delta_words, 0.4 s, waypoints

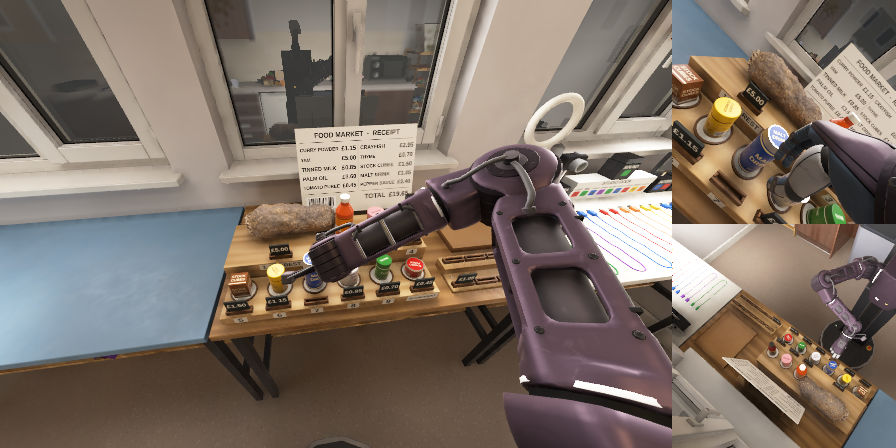R -39 446 343, 0 100 7, -20 -7 98, 20, tips 13 23 105, 20 56 105, 5 56 105, -8 34 55, -18 33 50. Base. Head -8 40. Camera 607, 0 65 76, 100 0 0

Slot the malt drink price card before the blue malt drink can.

R right 153 down 9 away 22 cw 1t500501500i500501500m500500500r500501500l500500500 B500500500
